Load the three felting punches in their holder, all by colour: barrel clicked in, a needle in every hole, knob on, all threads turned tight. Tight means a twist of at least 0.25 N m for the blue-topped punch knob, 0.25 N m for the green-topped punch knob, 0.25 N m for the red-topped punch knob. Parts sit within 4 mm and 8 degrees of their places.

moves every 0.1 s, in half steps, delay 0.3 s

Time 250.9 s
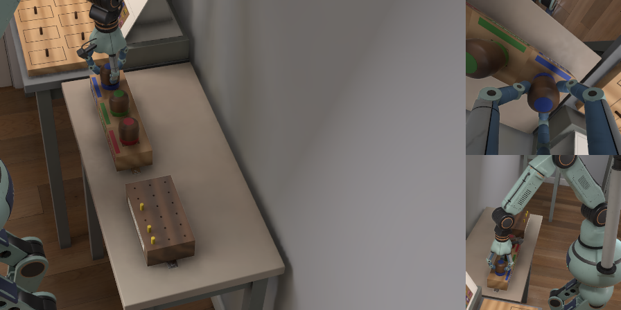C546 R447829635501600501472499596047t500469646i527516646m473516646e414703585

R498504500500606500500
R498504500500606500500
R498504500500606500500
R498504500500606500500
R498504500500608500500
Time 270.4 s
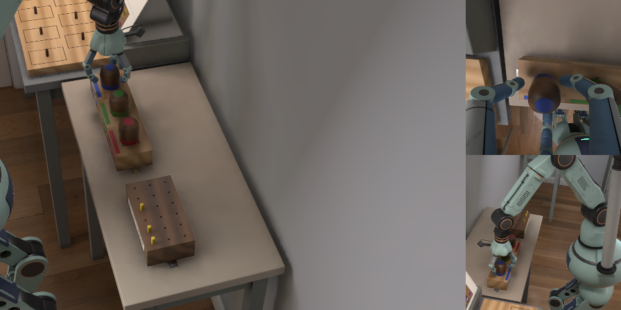C546 R447830636500600500491500400077t500453646i542518646m463529646e415704586

R500482500
R500466500
R500452500
R498444500
R486428495
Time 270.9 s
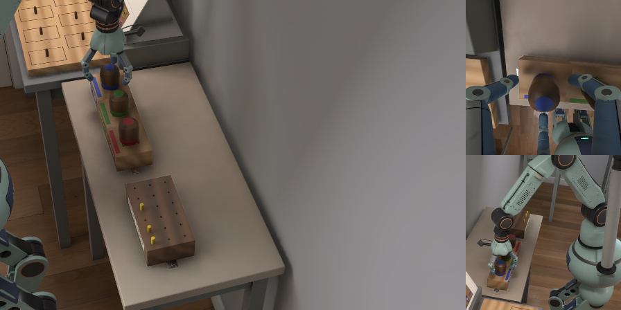C546 R447829636500600500491500400090t500447646i546526646m454527646e415704585

R473414491
R467406489
R467406489
R473422489
R481444492
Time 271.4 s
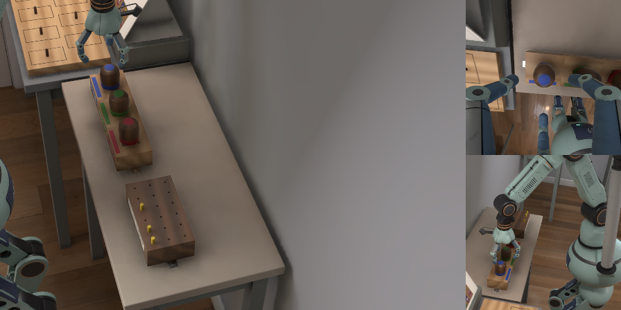C546 R444811635500600501491500400090t500447646i546526646m454527647e407696577

R490470497
hold
hold
hold
R500500500
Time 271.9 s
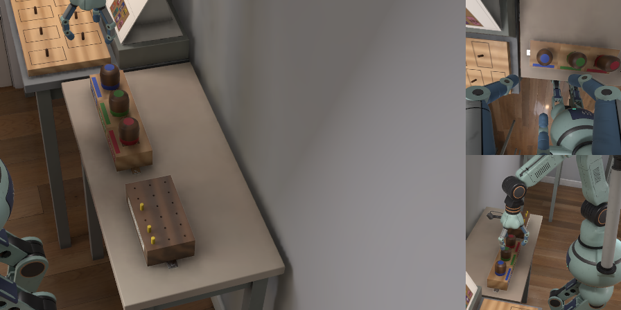C546 R438793632500600501491501400090t500447646i546526646m454527647e399689566

hold
hold
hold
hold
hold
